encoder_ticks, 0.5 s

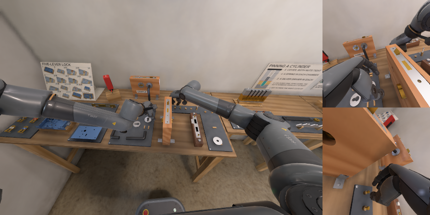R joints 54 46 -59 80 66 -45 -14, 710 -155 65, 17 -14 -98, 61 79 0, 16, tips 17 30 123, 25 63 125, 6 62 125, -13 40 66. L joints 95 57 -117 121 23 -41 135, 554 9 130, 4 -39 -92, -100 -6 -2, 25, tips 16 -18 123, 26 -75 125, 6 -44 74, -13 -40 67. Torso joints 705. Base. Camera 131 -6 613, 70 -5 -71, -7 -100 0
2662,2569,1378,2956,2796,1537,1893,16,17,30,123,25,63,125,6,62,125,-13,40,66,3131,2700,715,3420,2311,1581,3589,25,16,-18,123,26,-75,125,6,-44,74,-13,-40,67,705,0,0,2048

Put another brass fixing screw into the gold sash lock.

2654,2556,1373,2936,2791,1553,1884,16,17,30,123,25,63,125,6,63,125,-13,40,66,3131,2700,715,3420,2311,1581,3589,26,17,-18,123,26,-75,125,6,-44,75,-13,-40,67,705,0,0,2048
